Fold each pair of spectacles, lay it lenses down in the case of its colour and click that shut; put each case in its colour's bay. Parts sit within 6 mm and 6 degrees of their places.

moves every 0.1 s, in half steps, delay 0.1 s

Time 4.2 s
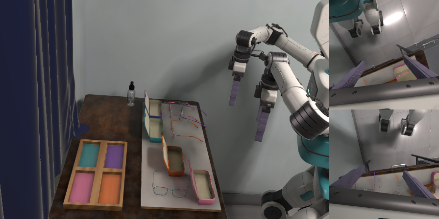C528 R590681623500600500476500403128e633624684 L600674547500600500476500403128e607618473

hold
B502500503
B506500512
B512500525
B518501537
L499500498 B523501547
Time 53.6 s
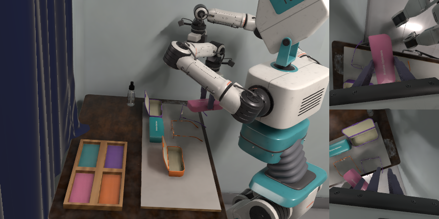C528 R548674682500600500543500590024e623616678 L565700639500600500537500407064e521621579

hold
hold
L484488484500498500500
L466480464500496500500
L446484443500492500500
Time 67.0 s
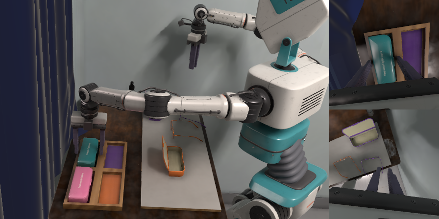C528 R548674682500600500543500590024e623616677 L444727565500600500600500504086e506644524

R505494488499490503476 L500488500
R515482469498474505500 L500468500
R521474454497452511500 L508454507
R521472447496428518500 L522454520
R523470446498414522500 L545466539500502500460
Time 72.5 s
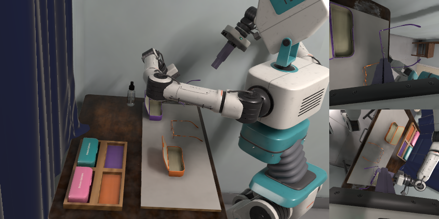C528 R562655632448582476425443466000e652623695 L535698641565573522569432523002e506647552

R464560484e469514497 L482468476512482464500
R473544488 L483474477508488477500
R485522494 L491486487
R496506497 L497496495501500497500
hold
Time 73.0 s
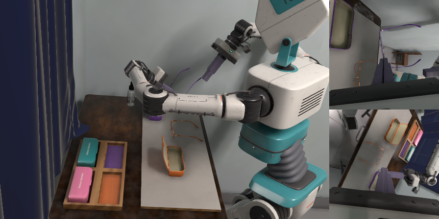C528 R556665629448582476425443466000e646626694 L531692636575557534552418524002e505651542

hold
R478528494501500497500
R456556490500500496500
R449564494501500497500
R453558505
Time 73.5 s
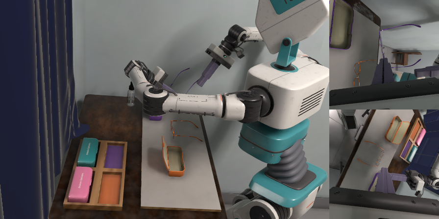C528 R550673628450583476424445466000e641628693 L531693636575557534552418524002e505651542

R456542529
R459528550
R463524552
R462526544
R465528531
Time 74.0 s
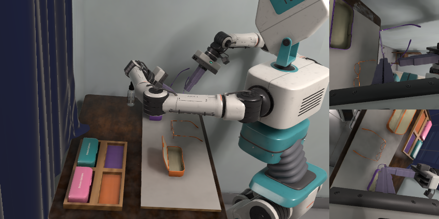C528 R538684638450583476424445466000e636636692 L531692636575557534552418524002e505651542

R469528522
R474524519
R477518517
R487510514
R495500507
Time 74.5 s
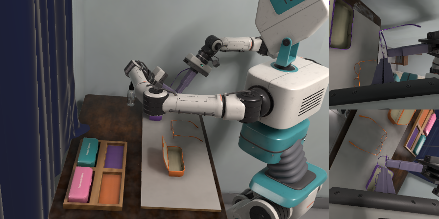C528 R531690643450583476424445466000e632641691 L531692636575557534552418524002e505651542

R501476506
R504452507e507470501
R491442521
R475446537
R466464558
